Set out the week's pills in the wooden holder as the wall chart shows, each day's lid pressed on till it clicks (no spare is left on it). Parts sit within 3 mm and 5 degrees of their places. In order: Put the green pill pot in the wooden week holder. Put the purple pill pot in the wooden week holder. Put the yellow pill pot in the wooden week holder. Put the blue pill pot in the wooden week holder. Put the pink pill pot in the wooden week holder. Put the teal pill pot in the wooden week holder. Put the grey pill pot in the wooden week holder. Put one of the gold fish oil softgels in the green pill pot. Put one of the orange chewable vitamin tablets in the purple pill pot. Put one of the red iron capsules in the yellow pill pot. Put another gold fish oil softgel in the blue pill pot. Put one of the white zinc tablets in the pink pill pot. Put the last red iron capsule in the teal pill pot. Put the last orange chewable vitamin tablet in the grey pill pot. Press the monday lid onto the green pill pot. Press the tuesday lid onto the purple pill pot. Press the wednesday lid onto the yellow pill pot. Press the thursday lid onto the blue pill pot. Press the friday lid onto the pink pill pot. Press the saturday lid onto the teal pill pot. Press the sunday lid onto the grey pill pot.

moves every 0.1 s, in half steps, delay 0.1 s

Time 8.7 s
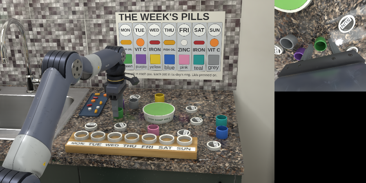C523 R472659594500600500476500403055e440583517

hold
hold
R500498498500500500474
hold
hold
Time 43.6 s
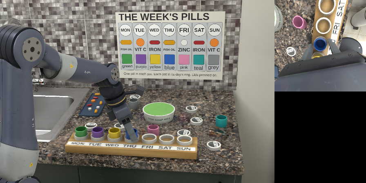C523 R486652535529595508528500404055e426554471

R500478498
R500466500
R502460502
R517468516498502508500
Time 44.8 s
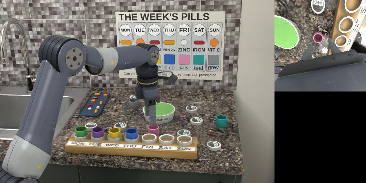C523 R503647553502600500521500402055e448567492

hold
hold
hold
hold
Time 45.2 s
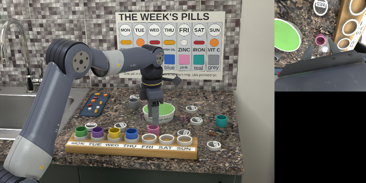C523 R505649555500600500521500402055e450570494

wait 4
R498518500
R496538499
R496542499
R498534498
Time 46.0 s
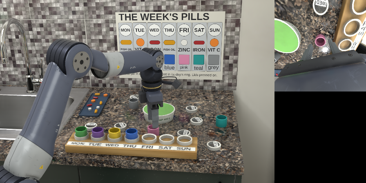C523 R504654555500600500521500402055e451571495

R500524498
R500516498
hold
hold
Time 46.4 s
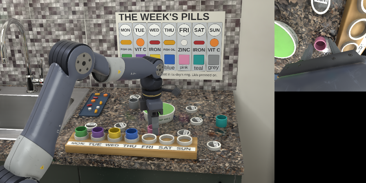C523 R504659555500600500521500402055e452571496

hold
R500500500500500500474
hold
hold
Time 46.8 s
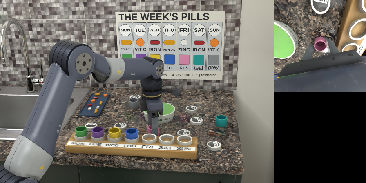C523 R504659555500600500521500402046e452571496

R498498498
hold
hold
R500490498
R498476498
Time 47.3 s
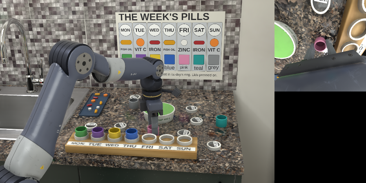C523 R504659555500600500521500402039e452571496

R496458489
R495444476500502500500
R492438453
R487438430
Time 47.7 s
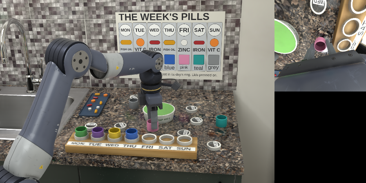C523 R504651553500600500520500402039e450569493

R483452420500502502500
R486472425
R490488443
R495498468
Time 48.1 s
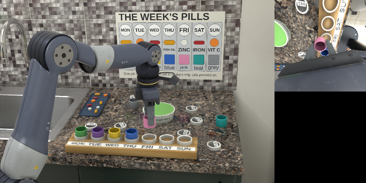C523 R501641535500600500519500402039e441559479

R497504487
R499502496
hold
hold
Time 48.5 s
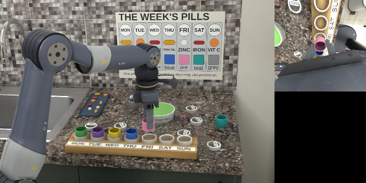C523 R500641533500600500519500402039e441559478

R500510500
R500520500
R500530500
R500532500
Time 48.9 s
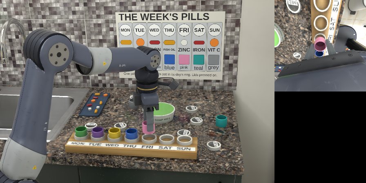C523 R500644533499600500519500402039e442559479

R500532500
R500526500
R500520500500500498500
R500514498
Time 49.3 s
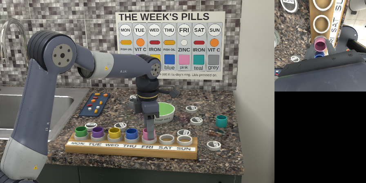C523 R500651533500600500519500402039e443560480

R498508498
hold
hold
R500504498500500500515
hold
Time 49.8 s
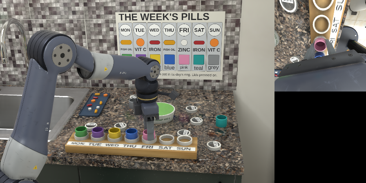C523 R500652533500600500519500402040e443561480

hold
hold
R498490500
R498476500
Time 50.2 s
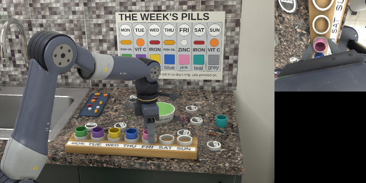C523 R500653533500600500519500402054e443561480

R504462501
R511454505500500498500
R531456517502500492500
R562466536503500484500
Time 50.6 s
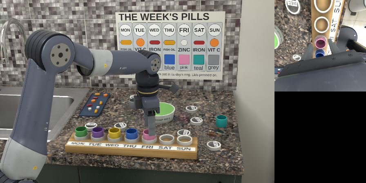C523 R502645533501600500519500402054e442560479

R586480547504500480500
R595490553505500479500
R595498553505502477500
R595502553506502475500
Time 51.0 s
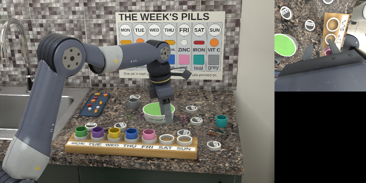C523 R518640543514599503519500402054e449565486

R595504553504500472500
R595508553504500472500
R593514553506500475500
R593518551506500475500
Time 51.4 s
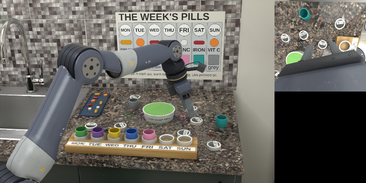C523 R539641555532595505518499402054e459575495

R586520547505500477500
R570520538504498482500
R553520528503498486500
R535518518502500490500
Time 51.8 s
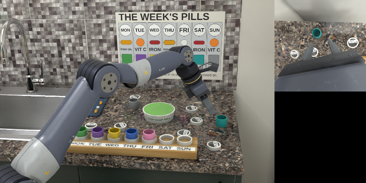C523 R557646565546588508519500402054e468589503

R520512511504500493500
R507504504
hold
R498498500500500500500
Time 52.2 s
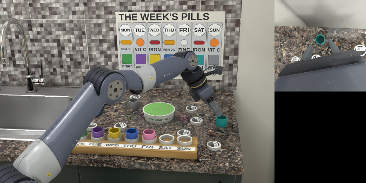C523 R563649568551586510519500402054e471594505

hold
hold
R508514500
R518530502
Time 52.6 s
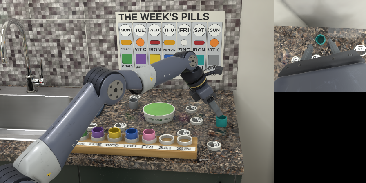C523 R563649568550586510519500402054e471594505

R520534502
R518528502
R512522501
R508516500
